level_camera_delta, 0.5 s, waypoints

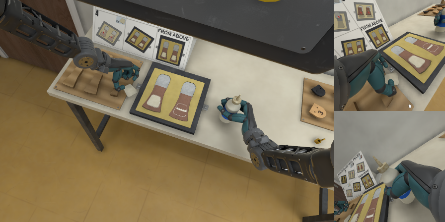R 233 718 406, -78 30 54, 56 -3 83, 13, tips 16 31 123, 20 58 123, 4 60 123, -12 62 121. L -102 759 505, 21 93 -30, -66 -9 -74, 26, tips 16 -18 106, 16 -75 107, 6 -43 75, -10 -40 66. Base. Camera 793, 5 88 46, 100 -5 0

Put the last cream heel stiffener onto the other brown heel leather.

R501505500500500500487t501510497i500493498m500500500r499499499 L500509500499501500499t500500500i500500500m500500499r500500500 B500500500
